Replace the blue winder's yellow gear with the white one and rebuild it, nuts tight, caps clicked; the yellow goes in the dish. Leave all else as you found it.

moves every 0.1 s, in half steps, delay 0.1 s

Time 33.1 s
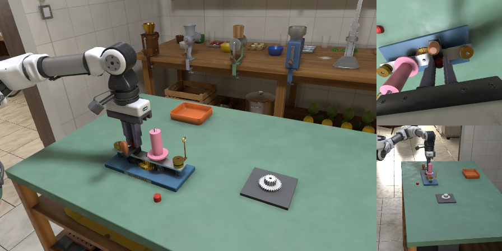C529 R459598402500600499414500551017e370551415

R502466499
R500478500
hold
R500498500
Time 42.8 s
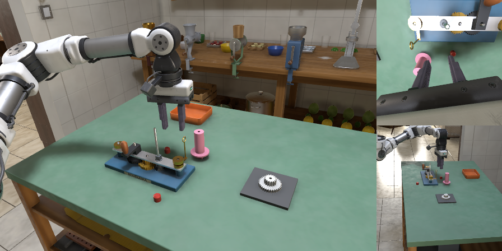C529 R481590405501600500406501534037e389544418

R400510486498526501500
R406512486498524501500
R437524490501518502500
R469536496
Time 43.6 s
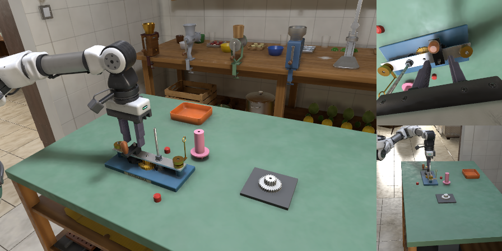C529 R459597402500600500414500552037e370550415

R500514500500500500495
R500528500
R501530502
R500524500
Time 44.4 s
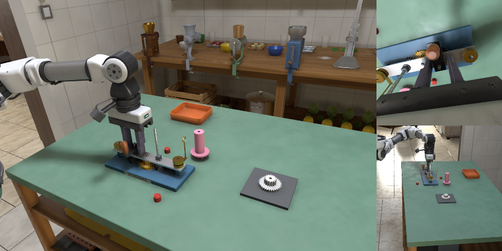C529 R459603402500600500414500552032e370553416

hold
hold
R500500500500500500468
hold
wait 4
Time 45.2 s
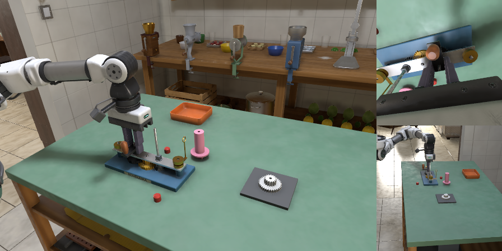C529 R459603402500600500414500552021e369553416

R500492500
R500476500
R500452500
R501428502
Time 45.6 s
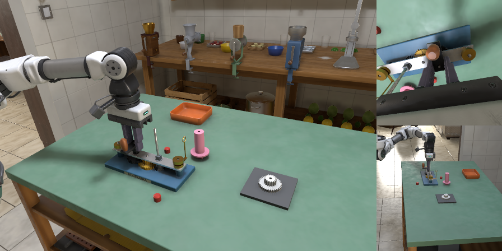C529 R459598402500600500414500552021e370550415

R507438519506500498500
R515478550514500493500
R522518575521500487500
R524540587525500485500
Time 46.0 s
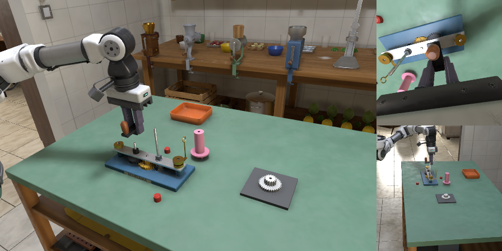C529 R462592411505599509414500552021e370548415

R525552586526498485500
R524562583526498485500
R521566573523500486500
R516566560520500489500
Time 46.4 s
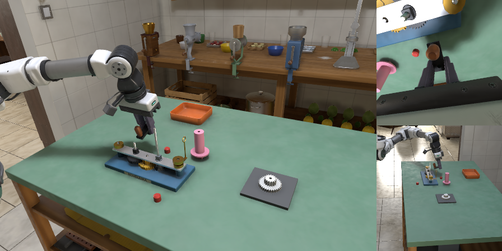C529 R467604428515595525414500551021e367555416

R512558540514500493500
R507542519
R501526504
hold
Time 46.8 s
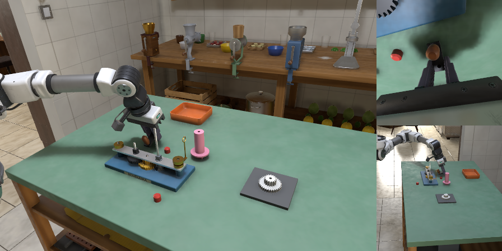C529 R469613434519593531414500551021e367560416

hold
hold
R500504500500500500520
hold
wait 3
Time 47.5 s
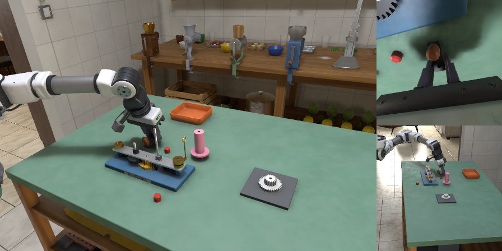C529 R469613433519593531414500551038e367560416

hold
R500494500
R500470500
R497444497498502501500
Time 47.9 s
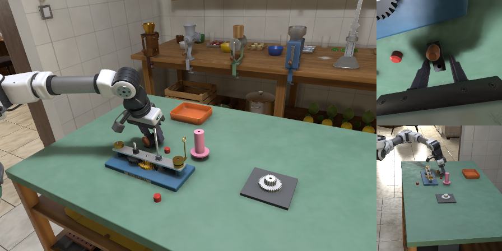C529 R469611434519593531414500551041e367559416

R486428484495512504500
R472426467488526508500
R449444444480544515500
R429466423474560524500e463506483
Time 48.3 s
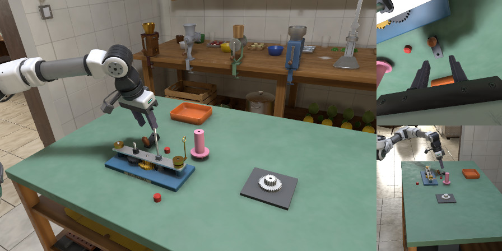C529 R463597427517596520425500566041e362553413

R418478414474568530500e469506485
R421482419477566531500
R444506443485546524500
R469534471492524513500
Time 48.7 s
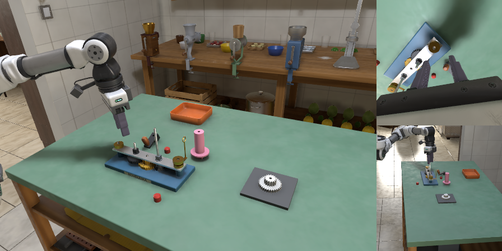C529 R448594411503600502460500591041e357554410

R488532489496510506500
R497512497
R499502498
hold
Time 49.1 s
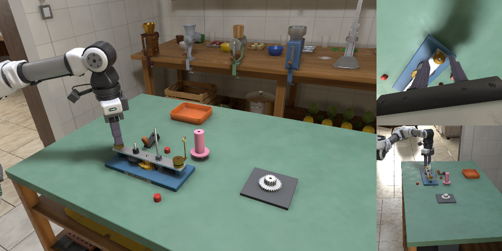C529 R446598410500600500464500593041e356556410

R500502500500500500496
R501512502
R500524500
R500528500
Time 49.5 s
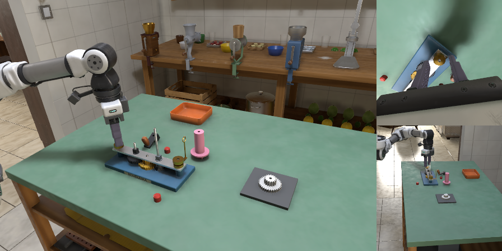C529 R446601410500600500464500593041e356558411

R500522500
R500512500
hold
hold
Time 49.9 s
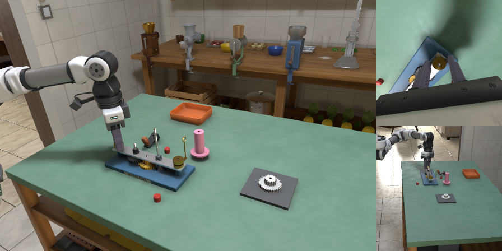C529 R446604410500600500464500593037e356559411

hold
hold
hold
R500500500500500500463
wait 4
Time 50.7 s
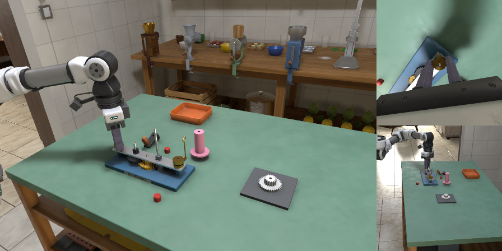C529 R446604410500600500464500593027e356559411

hold
R500500500500472500500
R500500500500426500500
R500500500500392500500
R500500500500380500500
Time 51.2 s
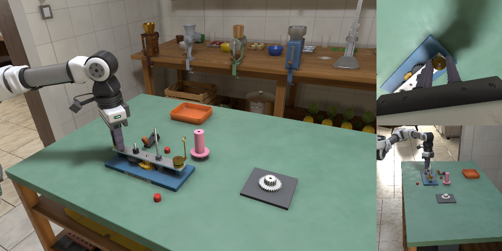C529 R446604410500600500434500575026e355555410

R500500500500378500500e497450484
R500500500500378500500
R500500500500378500500
R500500500502378499500e501476491
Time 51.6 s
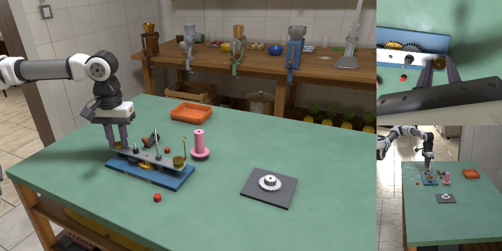C529 R446604410500600500400500497026e355545406

R500500500502378499500e501488496
R500500500500378500500e498502501
R500500500500378500500e497498499
R500500500502378499500e498504501
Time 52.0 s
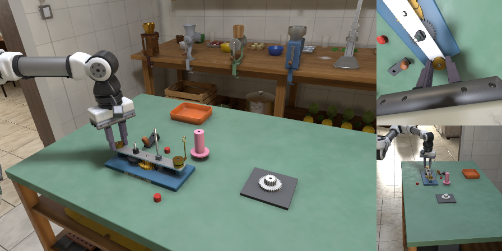C529 R446604410500600500440500420026e355544406

R500500500502378499500e497498499
R500500500502378499500e498502501
R500500500502378499500e499496498
R500500500502378499500e498502501
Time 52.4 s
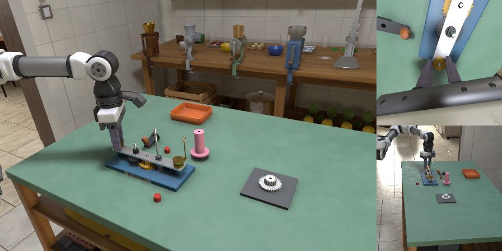C529 R446604410500600499524500403026e355544406

R500500500502378499500e499496498
R500500500502378499500e500502500
R500500500502378499500e501496497
R500500500503378501500e501502502
